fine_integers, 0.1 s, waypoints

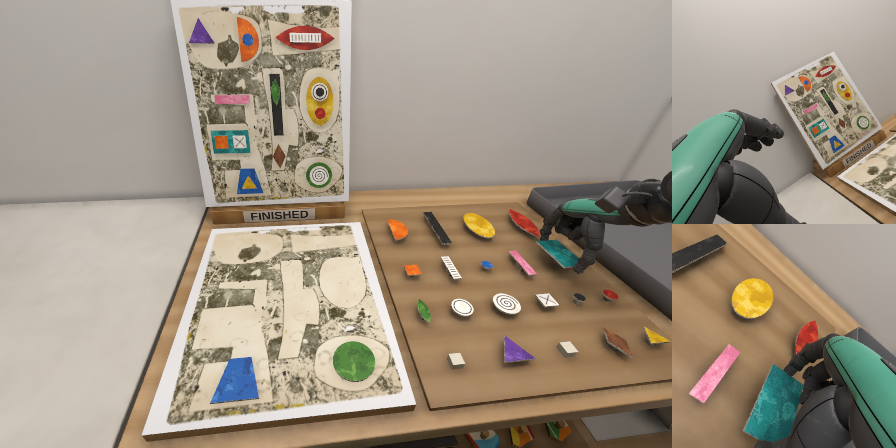R 544 -511 49, 0 1 -100, 100 2 0, 48, tips 15 3 124, 15 89 125, 6 44 68, -10 41 61, -21 40 55. L 355 362 304, 49 -45 -75, -72 26 -64, 96, tips 15 12 123, 21 -106 124, 4 -106 125, -13 -107 122, -28 -104 102. Base. Head -9 26. Camera 166 -15 421, 80 -14 -58, -15 -99 3
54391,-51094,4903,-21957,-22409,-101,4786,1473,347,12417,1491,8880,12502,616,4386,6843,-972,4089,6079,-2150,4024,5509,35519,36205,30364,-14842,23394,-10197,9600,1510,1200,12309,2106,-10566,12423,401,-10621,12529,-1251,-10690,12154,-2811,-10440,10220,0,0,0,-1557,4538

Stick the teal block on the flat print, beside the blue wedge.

53716,-43902,5566,-19574,-24092,-560,3314,1483,849,12434,1513,8463,12522,614,4385,6924,-1047,4053,6099,-2116,4026,5503,35514,36250,30404,-14818,23409,-10141,9600,1510,1199,12309,2106,-10566,12423,401,-10621,12530,-1251,-10689,12154,-2811,-10439,10220,-7,-5,1,-1532,4593
